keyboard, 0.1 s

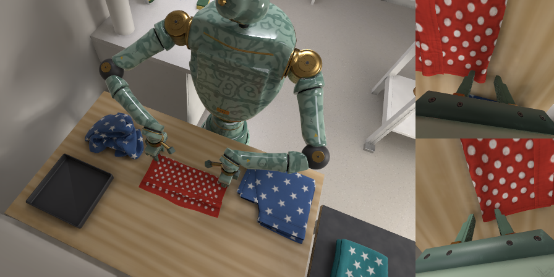R -168 1066 532, 0 100 0, -39 0 -92, 44. L 132 1067 414, 1 100 0, 38 0 92, 44. Base. Camera 1090, 4 86 50, 100 -5 0

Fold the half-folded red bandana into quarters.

R> f3 L> f3
